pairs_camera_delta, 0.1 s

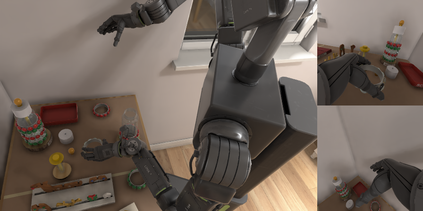R -182 -246 766, -63 76 16, -65 -63 43, 81, tips 13 -10 103, 18 89 104, 3 90 105, -11 90 102, -24 88 86. L -270 168 897, -63 -8 78, 75 -34 57, 81, tips 13 9 104, 18 -84 106, 2 -92 105, -11 -90 101, -23 -83 88. Base. Camera 915, 14 -65 -74

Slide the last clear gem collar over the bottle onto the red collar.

R: position x=-1 y=+0 z=+0 rotation rx=+0.1 ry=+0.0 rz=+0.1 index index_x=+0 index_y=+0 index_z=+0 ring ring_x=+0 ring_y=+0 ring_z=+0 | L: position x=+28 y=-50 z=-39 rotation rx=-0.2 ry=+5.6 rz=+7.8 grip=-12 thumb thumb_x=+0 thumb_y=-11 thumb_z=+3 index index_x=-2 index_y=+3 index_z=+1 middle middle_x=+2 middle_y=+9 middle_z=+1 ring ring_x=+0 ring_y=+2 ring_z=+1 little little_x=-1 little_y=-1 little_z=-1 | base forward=+0 left=+0 turn_left=+0.0
